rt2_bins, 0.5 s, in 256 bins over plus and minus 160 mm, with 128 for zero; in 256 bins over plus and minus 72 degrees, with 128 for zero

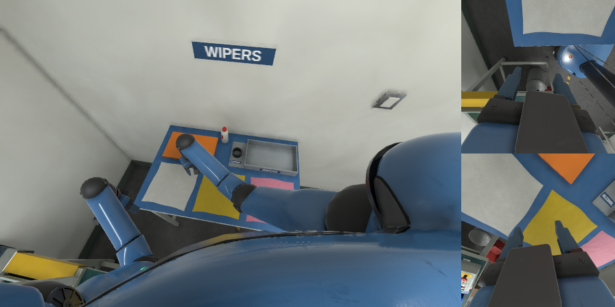R 520 46 157, 0 0 -100, 32 -95 0, 68. L 412 364 161, -1 0 -100, -61 -80 0, 68. Base. Head -16 58. Camera 97 -18 928, 51 -14 -85, -27 -96 0

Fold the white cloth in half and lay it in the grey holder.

0 118 156 109 128 128 164 111 199 99 107 128 128 56 111 128 128 128 128 128
